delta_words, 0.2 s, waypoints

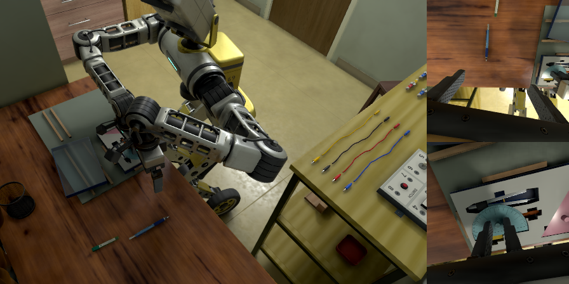R -204 874 667, 0 100 0, -63 0 77, 20. L -104 682 450, 0 100 0, -47 0 88, 110. Base. Camera 1586, 7 77 63, 100 -9 0

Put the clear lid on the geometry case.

R left 4 up 12 L left 1
